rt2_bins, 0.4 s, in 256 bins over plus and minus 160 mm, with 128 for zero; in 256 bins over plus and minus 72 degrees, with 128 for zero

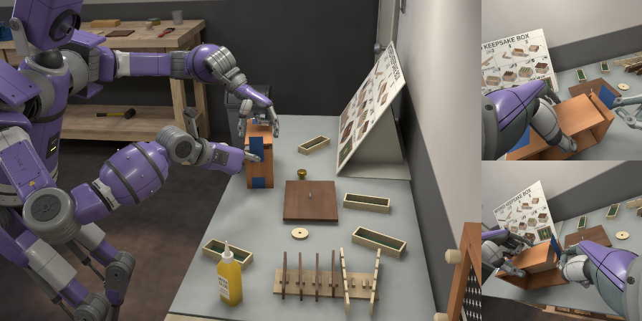R 567 -4 964, -11 83 -55, 97 -3 -23, 0, tips 32 78 95, 29 110 122, 6 40 64, -10 37 59. L 617 101 991, 4 -34 -94, -99 -14 1, 54, tips 15 0 125, 15 -93 125, 7 -44 74, -10 -40 66. Base. Camera 844 -1026 1507, -22 86 -46, 98 21 -6

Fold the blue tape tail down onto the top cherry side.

0 128 128 128 128 128 128 255 128 128 128 128 128 128 128 128 128 128 128 128 128 128 128 128 128 128 172 128 122 128 128 137 128 128 128 128 128 128 128 128 128 128
